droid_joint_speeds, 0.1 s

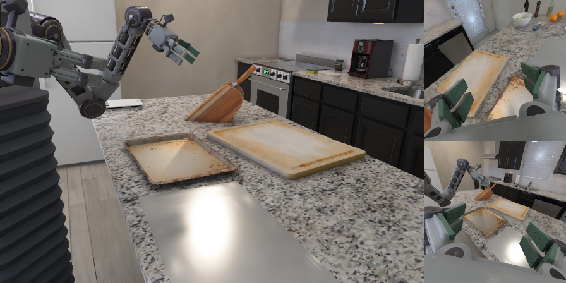R joints 31 37 -12 116 -71 74 -28, 503 -88 393, 4 97 -25, 98 -9 -20, 112. L joints -10 35 51 140 -123 90 8, 445 499 347, 82 3 -57, 8 -99 7, 102. Torso joints 469. Camera 986 -602 476, -36 87 -33, 92 38 1

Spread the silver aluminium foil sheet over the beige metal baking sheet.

[0.00, 0.00, 0.00, 0.00, 0.00, 0.00, 0.00, 0.00, 0.20, 0.44, -0.76, -0.14, -0.04, 0.21, 0.70, 0.22, 0.000]
